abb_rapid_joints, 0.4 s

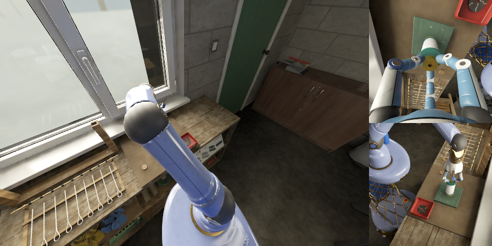R joints -48 35 -47 92 28 65 173, 530 137 181, 0 1 -100, -100 -3 0, 28, tips 0 -22 146, 18 11 146, -19 11 146. Torso joints 519. Base. Camera 15 125 743, 64 -22 -73, -32 -95 0
MoveAbsJ [-48.4,35.4,-46.7,91.6,28.2,65.2,173.1], vmax, fine, tool0;
g_MoveTo 27.6;
Set_thumb [0.0,-21.9,146.2];
Set_index [18.3,10.8,145.8];
Set_middle [-19.4,10.8,146.2];
Set_torso [519.2];
Set_base [0.0,0.0,0.0];

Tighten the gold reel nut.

MoveAbsJ [-48.6,35.6,-47.1,91.4,28.5,65.6,156.8], vmax, fine, tool0;
g_MoveTo 31.8;
Set_thumb [0.0,-24.7,146.5];
Set_index [20.3,12.5,146.2];
Set_middle [-20.6,11.5,146.3];
Set_base [0.1,0.0,0.0];
